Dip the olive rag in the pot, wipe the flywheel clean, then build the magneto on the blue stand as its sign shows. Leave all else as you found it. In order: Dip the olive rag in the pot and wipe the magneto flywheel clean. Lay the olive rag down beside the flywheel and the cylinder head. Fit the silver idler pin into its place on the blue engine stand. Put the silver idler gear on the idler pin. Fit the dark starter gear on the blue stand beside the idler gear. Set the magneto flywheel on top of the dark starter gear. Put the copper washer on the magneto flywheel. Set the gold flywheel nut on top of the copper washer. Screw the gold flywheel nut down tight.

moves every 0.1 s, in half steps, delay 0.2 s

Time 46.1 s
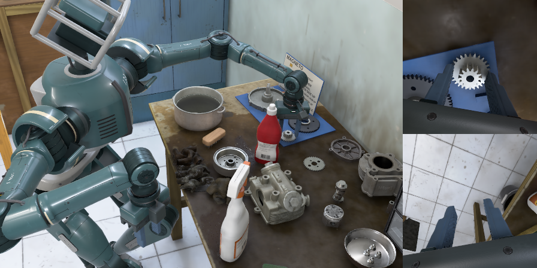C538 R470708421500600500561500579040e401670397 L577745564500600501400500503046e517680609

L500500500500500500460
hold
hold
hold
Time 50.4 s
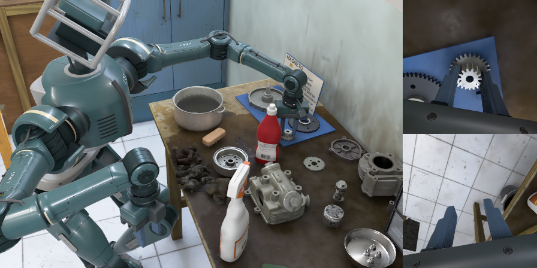C538 R470708421500600500561500579040e401670397 L576745566500600501400500505030e516680610

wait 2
L500476500e500486500
L499452502e498474503
L497438512500506500500
L496444530500512500500
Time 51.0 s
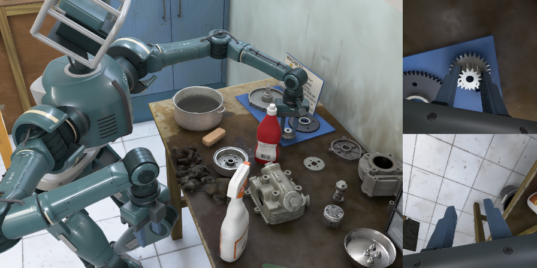C538 R470708421500600500561500579040e401670397 L576744566500600501400500505030e516679610

L496460551500522500500
L495478569500530500500
L493490577500534500500
L492494581500534500500
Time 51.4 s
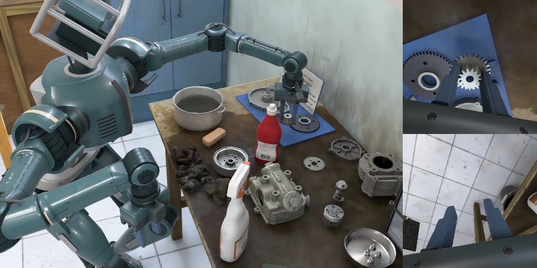C538 R470708421500600500561500579040e401670397 L576732574501600501401500517030e514675615

L492494581500534500500
L492492581500534500500
L492492581500534500500
L493494577500534500500
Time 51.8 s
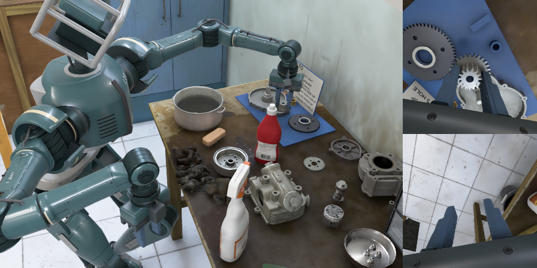C538 R470708421500600500561500579040e401670397 L574731591501600500409500541030e508676625

L496504558500526500500
L497512537502516501500e486498513
L499510518
L500502504500502500500
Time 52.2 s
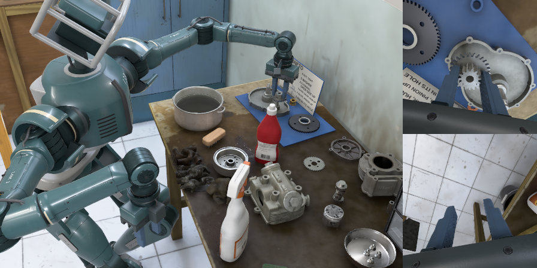C538 R470708421500600500561500579040e401670397 L573731606501600500420500560030e502677632

hold
hold
L500500500
L501504498
L499506497
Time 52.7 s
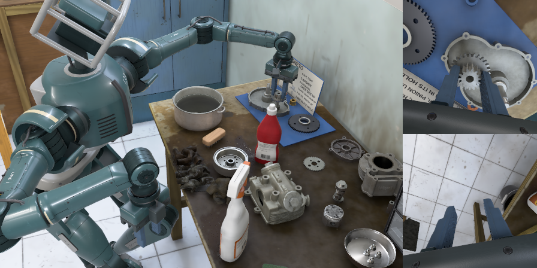C538 R470708421500600500561500579040e401670397 L573732607500600500421500561030e502676632

L499508497
L500508500
L500510500
L500510500
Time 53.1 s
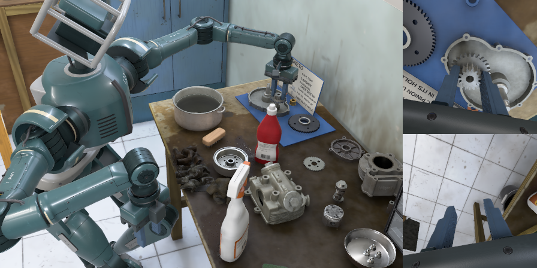C538 R470708421500600500561500579040e401670397 L573733607500600500421500561030e502677632

L500510500
L500508500
L500508500
L500508500
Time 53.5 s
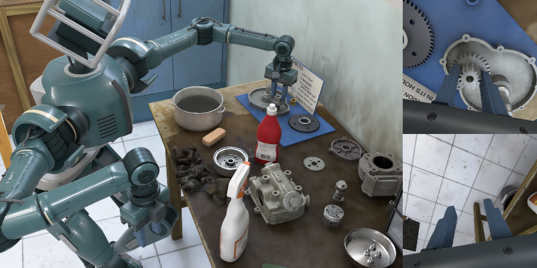C538 R470708421500600500561500579040e401670397 L573735607500600500421500561030e502678632

L500510500
L500510500
L500510500
L500508500
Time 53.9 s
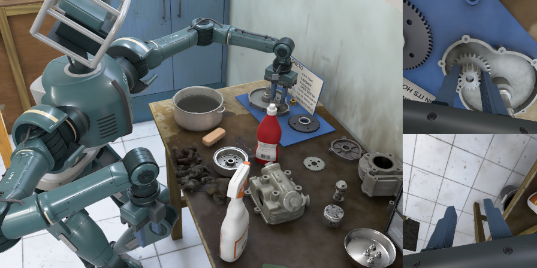C538 R470708421500600500561500579040e401670397 L573738607500600500421500561030e502678632

L500508500
L500508500
hold
L500502500
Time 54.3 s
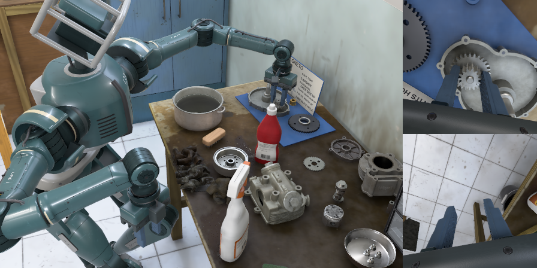C538 R470708421500600500561500579040e401670397 L573740607500600500421500561030e502679632

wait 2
L500504500500500500512
hold
L500502500
hold
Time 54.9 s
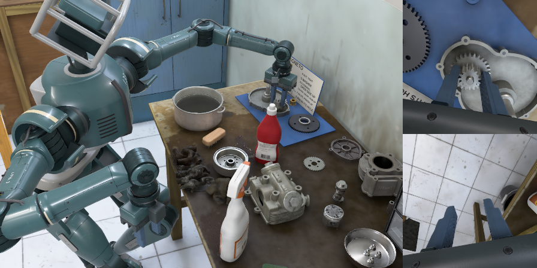C538 R470708421500600500561500579040e401670397 L573740607500600501421500561032e502679632

hold
hold
L500486500
L501462498
